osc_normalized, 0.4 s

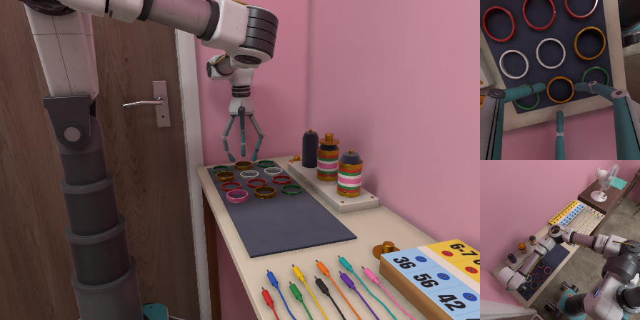R 454 219 44, 0 0 -100, -71 71 0, 63, tips 0 -38 200, 32 19 199, -33 19 199. Base. Camera 170 -869 416, 23 92 -32, 97 -25 -4

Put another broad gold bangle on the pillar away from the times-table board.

[-0.002, -0.017, -0.141, 0.001, 0.001, 0.084, 0.29, 0.000, 0.000, 0.000, 0.000, 0.000, 0.000, 0.000, 0.000, 0.000, 0.000, 0.000, 0.000]
